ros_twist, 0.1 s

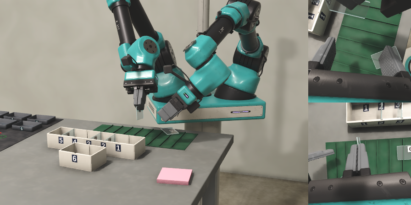R 656 -382 113, 64 -18 -74, -38 -92 -11, 1. L 659 -298 78, -13 -73 -67, -92 35 -20, 84. Camera 1993 -559 445, -96 16 -24, 17 99 0

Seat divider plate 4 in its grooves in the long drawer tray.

right_twist: {linear: {x: 0.053, y: -0.230, z: -0.017}, angular: {x: -0.02, y: 0.33, z: -0.17}}
right_gripper: {position: 0.000}
left_twist: {linear: {x: -0.072, y: 0.050, z: -0.034}, angular: {x: 0.73, y: 0.15, z: 0.63}}
left_gripper: {position: 0.084}
